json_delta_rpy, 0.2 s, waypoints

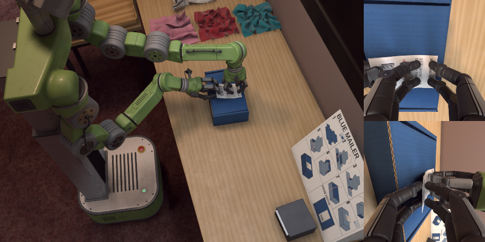R 580 48 870, 87 4 -50, 50 3 87, 1, tips 19 -9 148, 18 9 147, -18 7 147, -18 -10 146. L 662 52 858, 2 0 -100, 100 2 2, 13, tips 18 15 146, 18 -15 146, -18 -15 146, -18 14 146. Base. Camera 455 -977 2398, -2 50 -86, 99 -11 -9

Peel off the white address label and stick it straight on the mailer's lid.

{"right": {"position": {"x": 0.8, "y": -0.1, "z": -0.5}, "rotation": {"roll": 0.0, "pitch": 0.1, "yaw": 0.0}, "grip": 0.13, "thumb": {"thumb_x": 0.0, "thumb_y": -9.8, "thumb_z": -1.5}, "index": {"index_x": 0.0, "index_y": 5.5, "index_z": 0.0}, "middle": {"middle_x": 0.0, "middle_y": 8.6, "middle_z": 0.0}, "ring": {"ring_x": 0.0, "ring_y": -10.2, "ring_z": 0.0}}, "left": {"position": {"x": -1.1, "y": 0.3, "z": -7.9}, "rotation": {"roll": 0.1, "pitch": 0.4, "yaw": 0.1}, "grip": 0.13, "thumb": {"thumb_x": 0.0, "thumb_y": 2.7, "thumb_z": 1.9}, "index": {"index_x": 0.0, "index_y": -0.6, "index_z": 0.6}, "middle": {"middle_x": 0.0, "middle_y": 0.1, "middle_z": 0.6}, "ring": {"ring_x": 0.0, "ring_y": 2.6, "ring_z": 1.3}}}
